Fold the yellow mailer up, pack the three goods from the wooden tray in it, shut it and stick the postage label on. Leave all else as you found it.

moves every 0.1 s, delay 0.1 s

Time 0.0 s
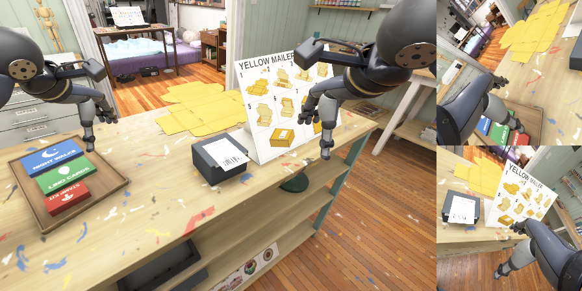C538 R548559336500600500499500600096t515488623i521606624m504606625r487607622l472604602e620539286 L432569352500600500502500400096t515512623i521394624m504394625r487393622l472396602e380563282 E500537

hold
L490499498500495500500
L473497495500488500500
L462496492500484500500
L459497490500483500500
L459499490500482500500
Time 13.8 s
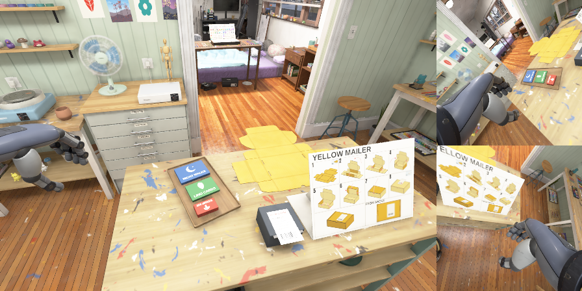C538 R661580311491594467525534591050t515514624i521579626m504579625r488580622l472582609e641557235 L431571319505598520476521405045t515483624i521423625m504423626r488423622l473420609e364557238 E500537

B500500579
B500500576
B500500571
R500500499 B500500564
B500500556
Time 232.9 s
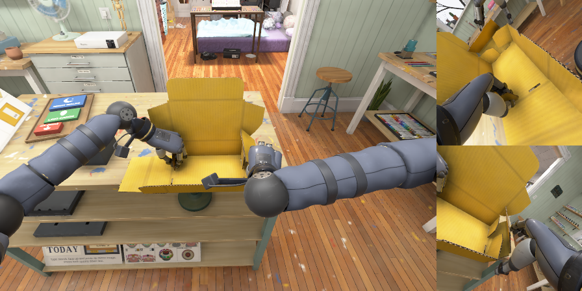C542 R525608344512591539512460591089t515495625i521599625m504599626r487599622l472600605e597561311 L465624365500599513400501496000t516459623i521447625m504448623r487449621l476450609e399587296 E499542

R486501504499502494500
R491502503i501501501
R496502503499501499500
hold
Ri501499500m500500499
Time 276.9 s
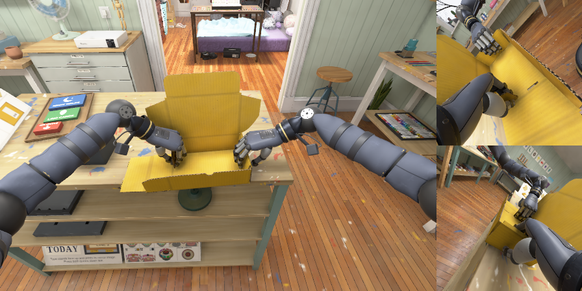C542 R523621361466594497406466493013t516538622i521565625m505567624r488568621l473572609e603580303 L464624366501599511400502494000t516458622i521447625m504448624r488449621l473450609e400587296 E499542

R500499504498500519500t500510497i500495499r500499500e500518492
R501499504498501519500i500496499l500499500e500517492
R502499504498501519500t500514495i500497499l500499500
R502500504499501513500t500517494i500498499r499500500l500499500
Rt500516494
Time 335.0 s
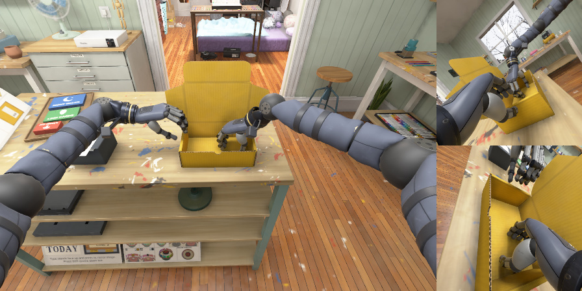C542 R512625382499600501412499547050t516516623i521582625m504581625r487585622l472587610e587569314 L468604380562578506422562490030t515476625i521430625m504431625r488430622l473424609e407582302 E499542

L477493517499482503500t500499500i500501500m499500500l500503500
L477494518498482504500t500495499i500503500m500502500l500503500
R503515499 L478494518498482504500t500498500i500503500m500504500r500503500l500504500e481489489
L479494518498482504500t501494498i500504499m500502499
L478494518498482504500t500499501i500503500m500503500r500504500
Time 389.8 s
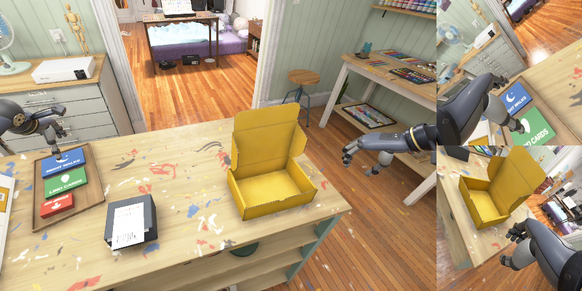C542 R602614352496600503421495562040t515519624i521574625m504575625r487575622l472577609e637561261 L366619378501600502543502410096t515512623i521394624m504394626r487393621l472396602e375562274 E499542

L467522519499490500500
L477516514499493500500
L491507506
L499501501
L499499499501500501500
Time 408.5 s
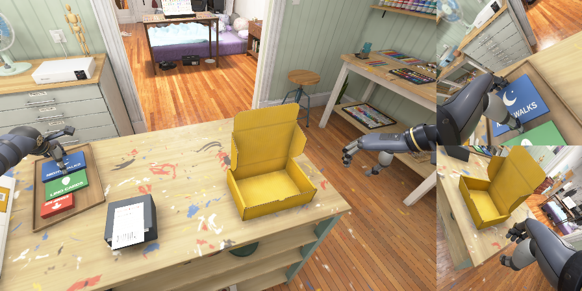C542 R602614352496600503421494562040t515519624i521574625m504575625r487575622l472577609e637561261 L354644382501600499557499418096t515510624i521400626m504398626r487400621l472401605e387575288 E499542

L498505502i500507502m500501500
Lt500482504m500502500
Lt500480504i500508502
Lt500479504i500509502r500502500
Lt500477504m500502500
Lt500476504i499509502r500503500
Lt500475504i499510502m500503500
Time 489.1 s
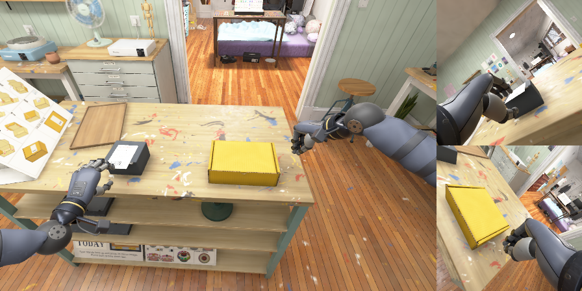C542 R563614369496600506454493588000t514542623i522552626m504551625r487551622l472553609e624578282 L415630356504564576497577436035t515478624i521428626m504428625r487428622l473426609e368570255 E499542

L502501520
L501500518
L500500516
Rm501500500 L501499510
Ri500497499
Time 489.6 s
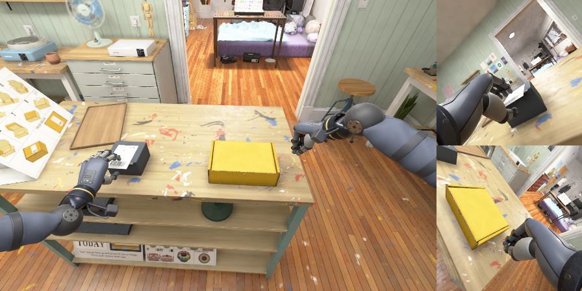C542 R563614370496600506454493588000t514543623i521552626m504551625r487551622l472553609e624578282 L415631366504564576497577436035t515478624i521428626m504428625r487428622l473426609e371572263 E499542

hold
Lt500498500i500503500m500502500r500502500l500502500
Rt500503499 Lt500495499i500504499
L500500500t500497500i500504500m500503500r500503500l500502500
Lt500497500i500503500m500501500r500503500l500503500
Lt501491498i500505499m500502499l500503500
Lt500499500i500502500m500501500
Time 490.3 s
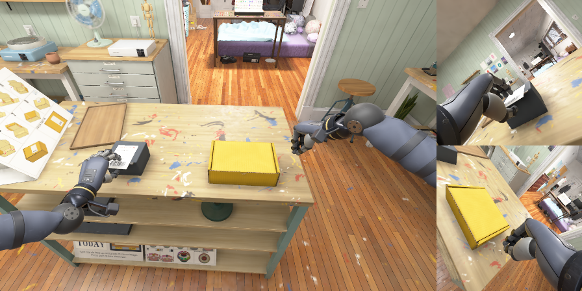C542 R563614370496600506454493588000t514543623i522552626m504551625r487551622l472553609e624578282 L415630366504564577497577436028t515474624i521432626m504431625r487431622l473428609e371572264 E499542

Lt500494498i500504499m500503499r500503500l500503500
L500499500t499504501i500499500m500501500l500503500
Lt500496499i500503499
Lt500502502i500500501m500501501
Lt500498500i500501500m500501500
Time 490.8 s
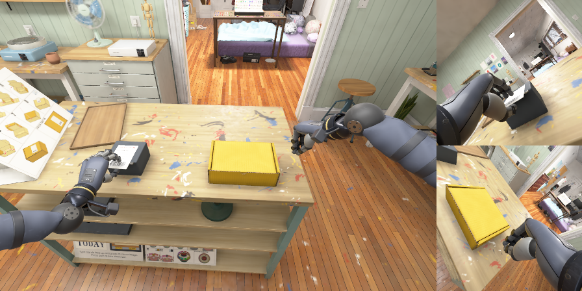C542 R563614370496600506454493588000t514543623i522552626m504551625r487551622l472553609e624578282 L415630366504564577497577436021t515470623i521436625m504433625r487435622l472433609e371572263 E499542

Lt501490497i500505499m500503499
Lt500499500i500501500m500501500r500503500l500503500
Lt500495499i500503500m500502500r500505500l500505500
Lt499502502i500502501m500504501r500505500l500505500
Lr500505500l500505500
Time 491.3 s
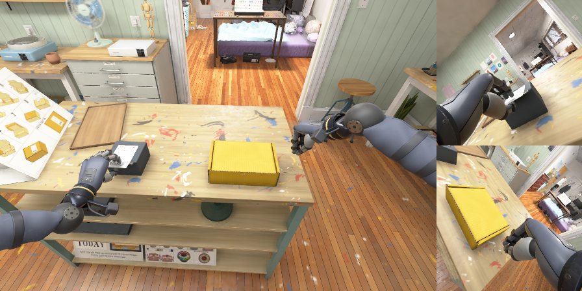C542 R563614370496600506454493588000t514543623i522552626m504551625r487551622l472553609e624578282 L415630366504564577497577436013t516465623i521439625m504435625r487438622l472436609e371572263 E499542

Lt500500501i500504500m500505500r500505500l500505500
Lt500497500i500505500m500505500r500505500l500505500
Lt500496500i500505500m500505500r500505500l500505500
Lt500496500i500505500m500505500r500505500l500505500
Lt500496500i500501500m500505500
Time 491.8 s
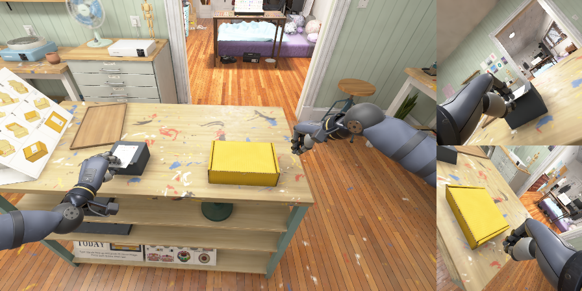C542 R563614370496600506454493588000t514543623i522552626m504551625r487551622l472553609e624578282 L415630366504564577497577436005t515463624i521445626m504443626r487445622l472444609e371572263 E499542

Lt500501500m500505500
Lt500493498i500505498m500501499r500504500l501503500
Lt501485494i500509496m500503497r501502499
Lt503477490i499512495m500505496r501504498
Lt502478491i499511496r501505498
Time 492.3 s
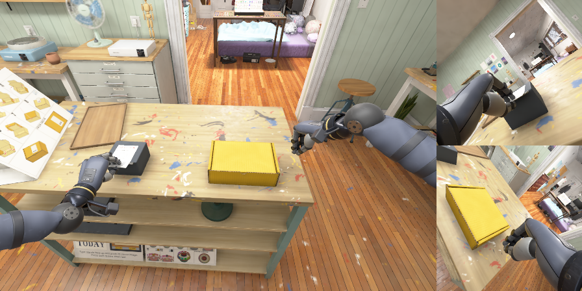C542 R563614370496600506454493588000t514543623i522552626m504551625r487551622l472553609e624578282 L415630366503564577497577436001t515462624i521447625m504446625r487449622l473449609e371572263 E499542

L500502500t502482493r501505498
Lm501505498
L500502500
Li499512495
L500502500
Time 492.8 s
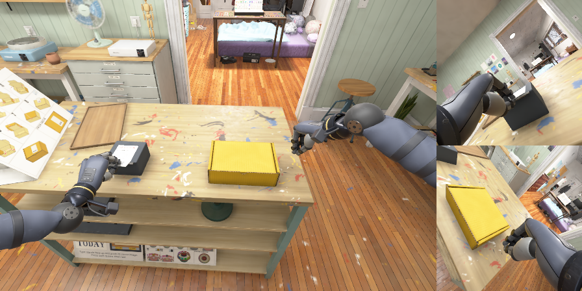C542 R563614370496600506454493588000t514543623i522552626m504551625r487551622l472553609e624578282 L415629367503564577497577436000t515459623i521447625m504446625r488449622l473449609e371572264 E499542

hold
hold
hold
L500493501
L500483503
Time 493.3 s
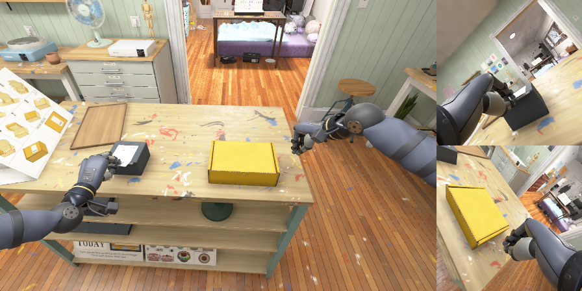C542 R563614370496600506454493588000t514543623i522552626m504551625r487551622l472553609e624578282 L415629367503564577497577436000t516459623i522448625m504447625r488449622l473449609e371572263 E499542

L501476505
L501472507
L501469507e497488497
L500467506e496485495
L500464502
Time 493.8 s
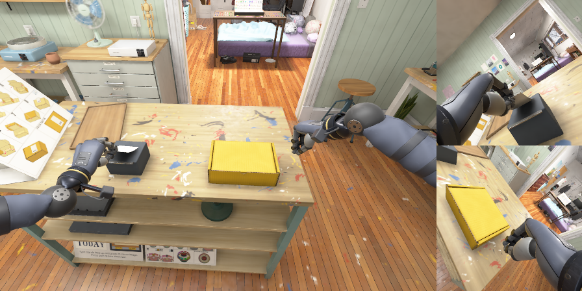C542 R563614370496600506454493588000t514543623i522552626m504551625r487551622l472553609e624578282 L415615370504564577497577436000t516458623i522448625m504446625r488453620l473449609e369567261 E499542

L500464498
L500477497
L500491499
hold
Li498512495m500505498r500499500
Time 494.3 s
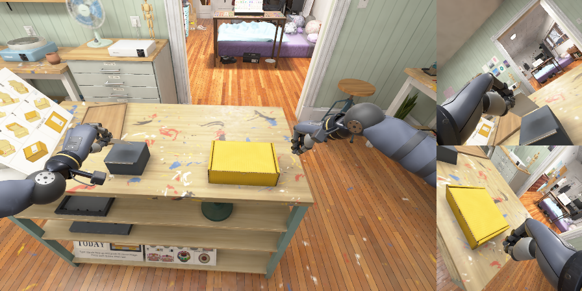C542 R563614370496600506454493588000t514543623i522552626m504551625r487551622l472553609e624578282 L415603370504564576497577436000t516458623i522448625m504446625r488453620l473449609e367562257 E499542

hold
hold
L522500502
R501500501 L544500505e512502531
L554500506e518502540
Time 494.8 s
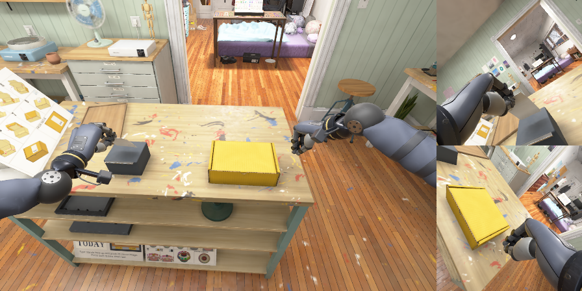C542 R563614370496600506453493588000t514543623i522552626m504551625r487551622l472553609e625578283 L422603371504564577497577436000t515458623i522448625m504446625r488452620l473449609e368563260 E499542

L555499506e520505539
L554500504e523506539
L553500504e527505540
L552500504t503485494i498513494e530504539
L553499505e533507537
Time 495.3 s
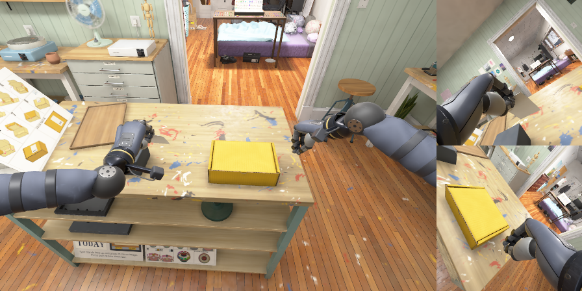C542 R563614370496600506454493588000t514543623i522552626m504551625r487551622l472553609e624578282 L450603374504564576497577436000t515458623i522448625m504446625r488452620l473449609e379565281 E499542

L553499505e536508535
L553500505e538507533
Ri500498499 L553499505e542507531
L553499505e544507528
L552500504e546506525
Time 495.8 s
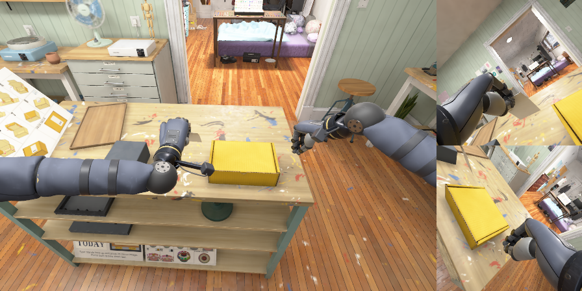C542 R563614370496600506454493588000t514543623i522552626m504551625r487551622l472553609e624578282 L479603377503564576497576436000t515458623i520448625m504447625r488452620l473449609e399569299 E499542

L552500504e546508521
L553499505e548508518
Ri499497499 L553499505e549506515
L552499504e550504512
L552499504e550506508
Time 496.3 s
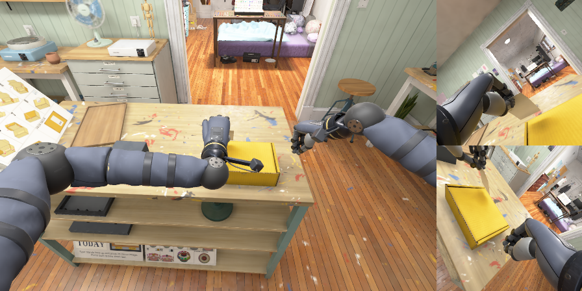C542 R563614370496600506454493588000t514543623i522552626m504551625r487551622l472553609e624578282 L507603380503565576497576436000t515458623i520448625m504447625r488452620l473449609e424572311 E499542

L552499504e552505505
L549499504e550503502
L531500502
hold
hold
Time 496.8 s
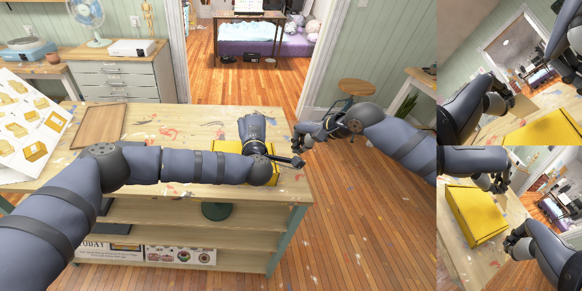C542 R563614370496600506454493588000t514543623i521552626m504551625r487551622l472553609e624578282 L529603382503565576497576435000t515458623i520448625m504447625r488452620l473449609e448574313 E499542

L497499500
hold
hold
L501500500
R501500500 L501500501
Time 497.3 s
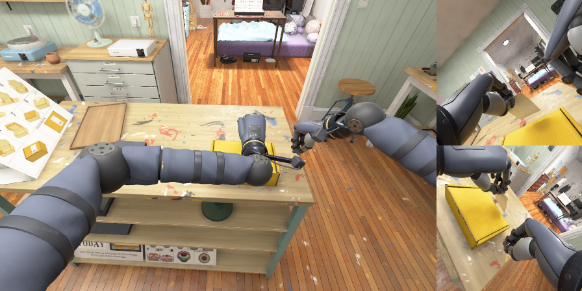C542 R563614370496600506454493588000t514543623i521552626m504551625r487551622l472553609e624578282 L529602382504564576497576436000t515458623i520448625m504447625r488452620l473449609e448574313 E499542

hold
hold
hold
L500511497
L500522495500499500500
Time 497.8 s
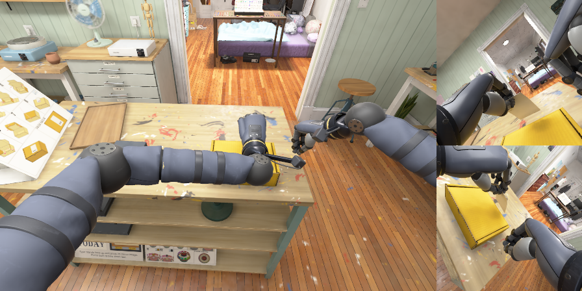C542 R564614370496600506454493588000t514543623i521552626m504551625r487551622l472553609e624578282 L529603382504564576497577436000t515458623i520448625m504447625r488452620l473449609e448574313 E499542

L500526492
L500524491e504511497
L499522490501500500500
L499520489502500500500
L499519489503500500500t503486494m500506497
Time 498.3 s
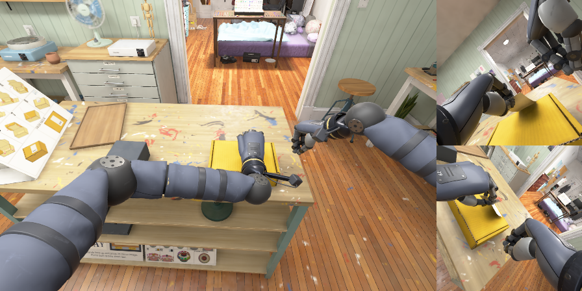C542 R564614370496600506454493588000t514543623i521552626m504551625r487551622l472553609e624578282 L529616378503564577498577436000t515458623i520448625m504447625r488452620l473449609e450581312 E499542

L500517489503500500500e501518493
L500517490503500500500e500521492
L499516492503500500500e500519492
L499514493503500500500e500516493
R500500500 L499512494503500499500e501513494
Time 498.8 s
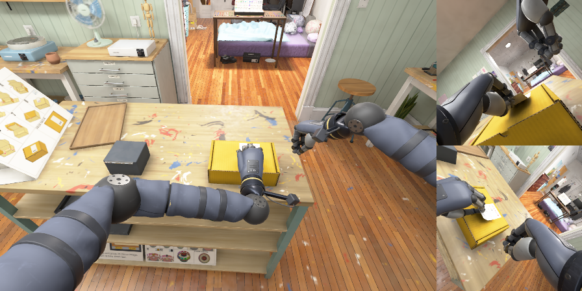C542 R564614370496600506454493588000t514543623i521552626m504551625r487551622l472553609e624578282 L529625373503559581498581441000t515458623i520448625m503447625r488452620l473449609e450591308 E499542

L500508496e501509496
L500503498501500500500
hold
hold
R482497513499502501500e488499517
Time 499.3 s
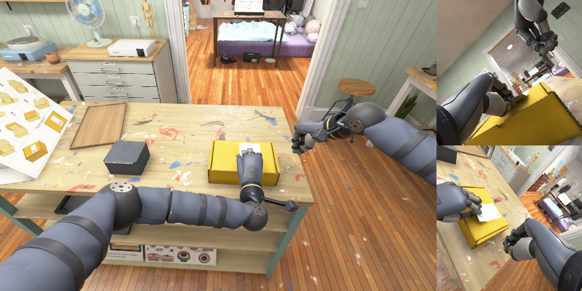C542 R564614370496600506454493588000t514543623i521552626m504551625r487551622l472553609e624578282 L529627372503557582498582443000t515459623i520448625m503447624r488450621l473449609e451594306 E499542

R463494526499504502500
R454493533499504503500 Lm501504498r500503499
R455495532499504503500
R461500526499504502500
R466508520500503502500
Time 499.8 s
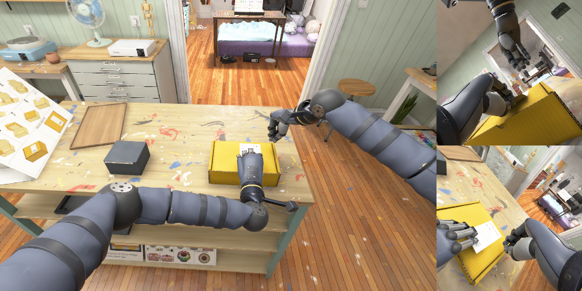C542 R544612383492600504459493591000t514543623i521552626m504551625r487551622l472553609e611579297 L529627371503557582498582443000t515459623i520449625m504448624r488451621l473449609e451594306 E499542

R470522513500501501500
R473534507
R482534503 Lt501485494i500512495r501504498
R492527501
R498521500
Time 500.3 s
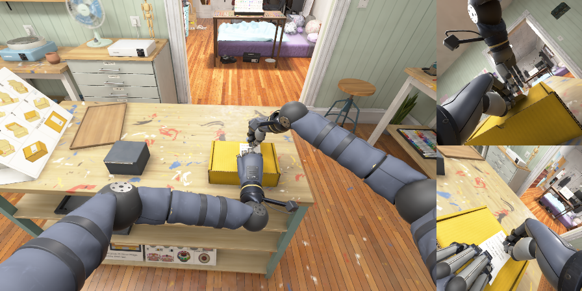C542 R531625388491600503461493592000t514543623i521552626m504551625r487551622l472553609e598585304 L529627371503557582498582443000t515459623i521449625m504448624r488451621l473449609e451594306 E499542

R499517500
R500511500
Rt502518493i499489496m500496498
Rt505533482i498480490m500491495
Rt507540474i497475487m501489494
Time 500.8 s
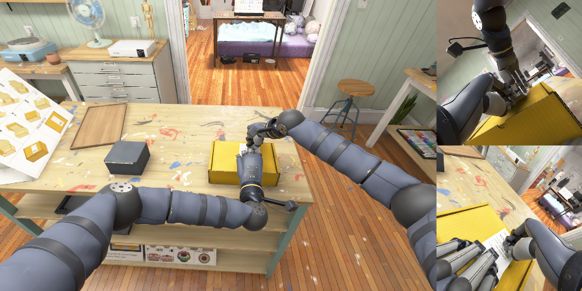C542 R531629389491599505461492592000t514545623i522551626m504550624r487551622l472553609e597588304 L529627372503557582498582443000t516459623i522449625m504448624r488451621l473449609e451594307 E499542

Rt507538475 Lm500503499
Rt508536476
hold
L500500501
L500499502
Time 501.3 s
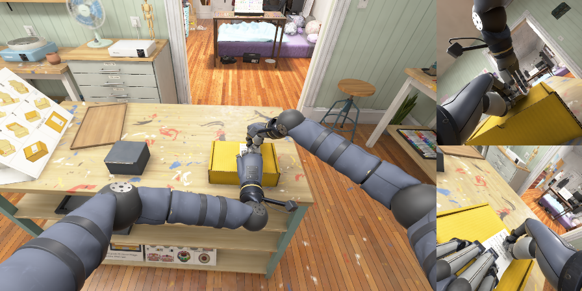C542 R531629389491599505461492592000t516548622i522552626m508550624r487551622l472553609e597588304 L529627372503557582498582443000t516459623i522449625m504448625r488451621l473449609e451594307 E499542

L500499503
Rt505533478i497477488m497491495 L500499503t501489496i498509496m500502499
Rt503526484i498481491m496494497 L500499503t500496499i499503499m500501500r500501500
Rt502518490i499486494m497496499 L500499503t500501500i500499500m500499500r500499500l500499500
Rt502509495i500491497m499499500 L500499502t500502500i501498500m500498500r500497500l500497500
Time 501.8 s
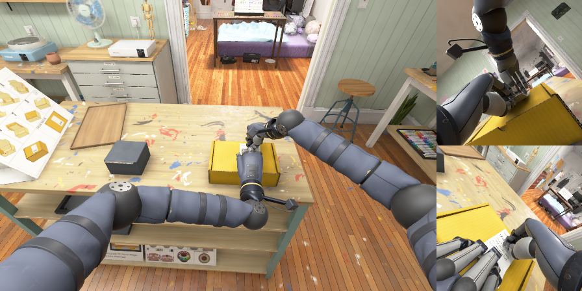C542 R530629389490599505461492592000t513549621i520552626m503550624r487551622l472553609e597588304 L529626372503557582498582443000t516460624i522449625m504448625r488452621l473449609e451594307 E499542

Rt501500498i501497499m500501501 L500499502t500503500i501496500m500496500r500496500l500496500
Rt499493501i498503501m500503503 L500499501t500504500i501495500m500495500r500495500l500495500
L500499500t500505500i500494500m500495500r500492501l500494500
Ri500502501 L500500495t499512500i499490500m500491500r500491500l500490500
L500500490t499513500r500490501
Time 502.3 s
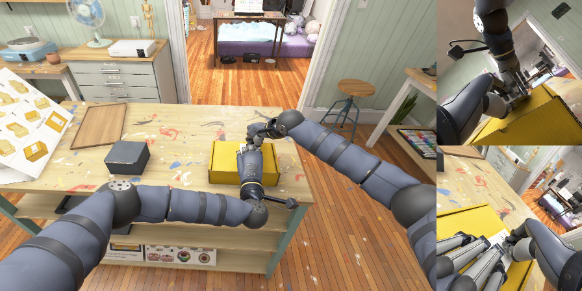C542 R531629389491599505461492592000t513547620i523550625m503550624r487551622l472553609e597588303 L529625372503557582498582443009t516465624i523442625m504441625r488444621l473443609e451593307 E499542

Rm499504503 L500500484t498512500r500492501l500492500
Rt500497500i501503501 L500499479t498508500m500498501l500494500
Rm498506503 L500499477i499499500
L499499479t500501500i499496500m500496500r500495500l500495500e498500500
L499494477t500498500
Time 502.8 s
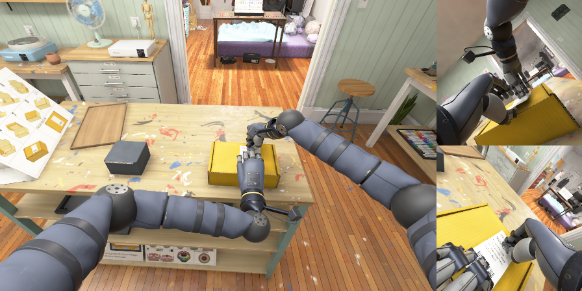C542 R531629389491599505461492592000t514545620i523550626m503548624r487551622l472553609e597588304 L529625363503557582498582443028t515478624i521435625m504434626r488434622l473432609e449595307 E499542

L497488476499501500500
L487490495495505502500
L476494517491510503500t500499500
L470496529489513503500e448472507
L469496529488514503500e449468504
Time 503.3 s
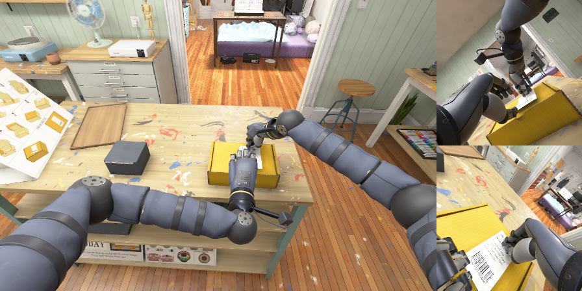C542 R530629389490599505461492592000t514545620i523550626m503549624r487551622l472553609e596588304 L522621360510564576490577437030t515476624i521431625m504431625r488430622l473428609e438591308 E499542

L470496528488514503500e452467500
Rt500498500 L471496528489513503500e457468497
L471497528489513503500e463469495
L473498526490512502500e470473494
Rt500498501 L480501520492509501500
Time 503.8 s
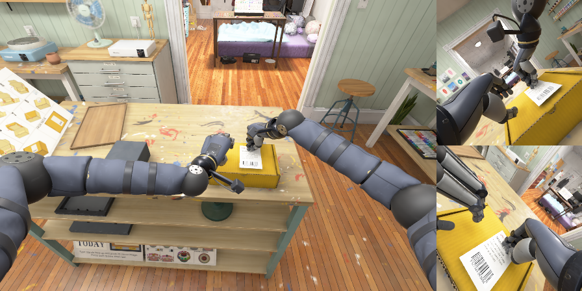C542 R531629389490599505461492592000t514544620i523550626m503549624r487551622l472553609e597588304 L506619373522579558469562428030t515476624i521431625m504431625r488430622l473428609e415574308 E499542

L488506513495506501500
L494512507497503501500
L496517505
R501508503 L498520503499501500500
R502508505 L500520502
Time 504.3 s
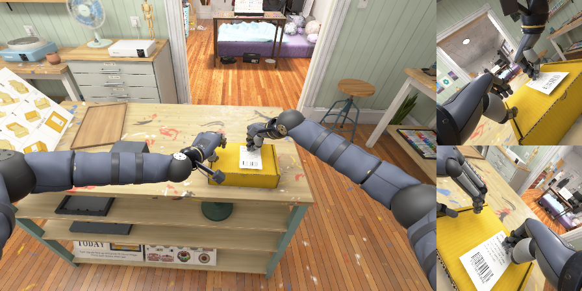C542 R531629389490599505461492592000t514544620i523550626m503549623r487551622l472553609e597588304 L501624378525583550463556426030t515476624i521431625m504431625r488430622l473428609e409571306 E499542

R502507506 L500514501500500500500
R502507505 L500507502
R501507495e506499497
R501507483 Lt500505502
R500508474 Lt500506502
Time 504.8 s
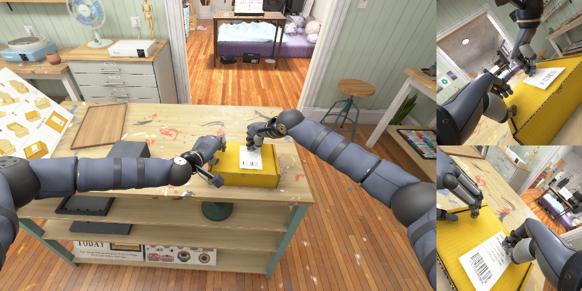C542 R531629388491599505461492592000t513543620i524552626m502552625r487551622l472553609e597588304 L501627378526583550462556426026t515472623i521431625m504431625r488430622l473428609e410575305 E499542

R500508471t502515494i498491496m501496499 Lt500507502
R499508471t505531484i497482491m502491496 Lt500508502
R499508472t506536478i497479488m502488494 Lt499509502
R500507473t505525485i500483492m502491496 Lt499509502
R500507476t506518490i505488495m503492497 Lt499510502
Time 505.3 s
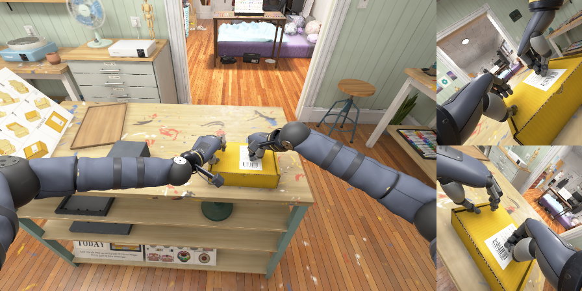C542 R530629374491599505461491592000t510550619i518548624m501554625r487551622l472553609e605589298 L501627378526583550462556427026t515472624i521431625m504431625r488430622l473428609e409575305 E499542

R499506484t505509494i505494499m503494498 Lt499511501
R498506492t503501498i503499500m502496499
R494505498t499488504i499508503m501500501 Lt500512501
R490505500t499488505i499506502
R485505502 Lt500512502
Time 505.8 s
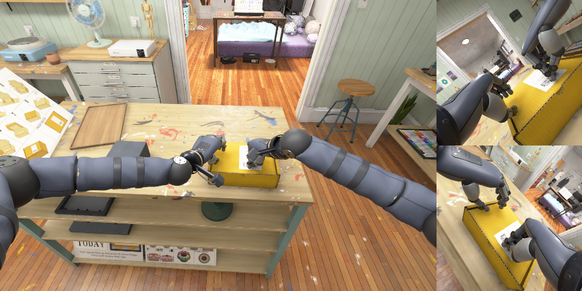C542 R528630368491599505461492592000t514552617i523548625m503550624r487551622l472553609e607591295 L501627378526583550462556427027t515473624i521431625m504431625r488430622l473428609e409574305 E499542

R483505503t498490504i501504501 Lt499512502
R487505504i502504501 Lt499513502
R494505506t498490503
R498505513t497490503i502505502 Lt499514501
R500504520
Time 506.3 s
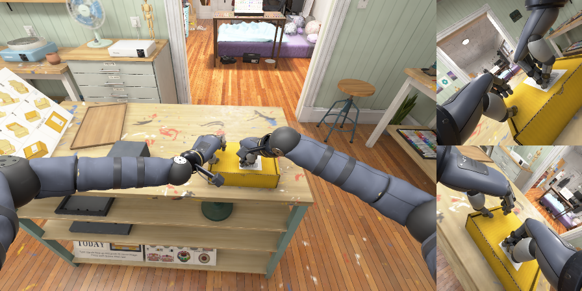C542 R523630370491600504461493592000t514550617i524548625m503549624r487551622l472553609e602592299 L501627378526582550462557427027t515474624i521431625m504431625r488430622l473428609e409574305 E499542

R501504526e490495509
R502505528e489494510 Lt499515501
R503505529m500503502
R503505529
R503505529t496493502
